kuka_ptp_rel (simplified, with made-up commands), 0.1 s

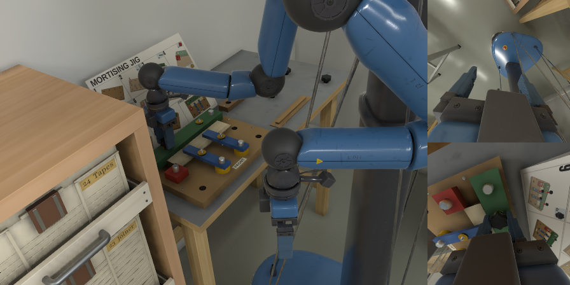R joints -1 5 99 0 -104 -45, 465 -206 879, 0 0 -100, 73 -68 0, 36. L joints 0 -51 145 0 -94 0, 139 216 925, 0 0 -100, 0 -100 0, 94. Torso joints 756. Base. Camera 180 807 1596, 11 -81 -58, -99 -6 -11

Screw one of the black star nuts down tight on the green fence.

R: PTP_REL {A1 -0.01, A2 0.01, A3 -0.02, A4 -0.02, A5 0.00, A6 10.39}
R: GRIP(27.5)
